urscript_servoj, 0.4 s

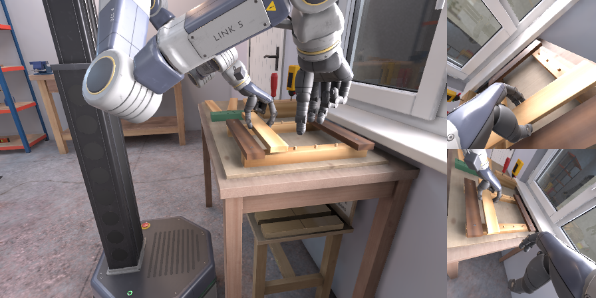R joints 83 45 -52 87 72 -97 -59, 413 -420 939, 0 1 -100, 71 70 0, 68, tips 15 5 125, 23 88 126, 6 88 125, -10 41 66, -22 39 60. L joints -13 35 -64 84 -5 -91 75, 412 -111 842, 0 1 -100, -100 -1 0, 43, tips 15 -17 124, 24 -75 126, 6 -75 125, -10 -43 56, -22 -42 51. Torso joints 612. Base. Camera 195 -821 1065, 13 91 -39, 99 -15 -2
servoj([1.4415, 0.7928, -0.9072, 1.5178, 1.2619, -1.6897, -1.0236]) # right
rq_move(73) # right
set_thumb([0.015, 0.005, 0.125]) # right
set_index([0.023, 0.088, 0.126]) # right
set_middle([0.006, 0.088, 0.125]) # right
set_ring([-0.010, 0.041, 0.066]) # right
set_little([-0.022, 0.039, 0.060]) # right
servoj([-0.2237, 0.6133, -1.1165, 1.4715, -0.0851, -1.5943, 1.3005]) # left
rq_move(142) # left
set_thumb([0.015, -0.017, 0.124]) # left
set_index([0.024, -0.075, 0.126]) # left
set_middle([0.006, -0.075, 0.125]) # left
set_ring([-0.010, -0.043, 0.056]) # left
set_little([-0.022, -0.042, 0.051]) # left
set_torso([0.612])
set_base([0.000, 0.000, 0.0000])

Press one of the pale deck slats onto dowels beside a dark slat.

servoj([1.4401, 0.7924, -0.9068, 1.5181, 1.2620, -1.6880, -1.0226]) # right
set_thumb([0.015, 0.004, 0.125]) # right
set_index([0.023, 0.089, 0.126]) # right
set_middle([0.006, 0.089, 0.126]) # right
set_little([-0.022, 0.040, 0.059]) # right
servoj([-0.2166, 0.6113, -1.1164, 1.4792, -0.0857, -1.5962, 1.2948]) # left
rq_move(181) # left
set_thumb([0.016, -0.037, 0.120]) # left
set_index([0.023, -0.064, 0.124]) # left
set_middle([0.006, -0.066, 0.123]) # left
set_ring([-0.011, -0.043, 0.056]) # left
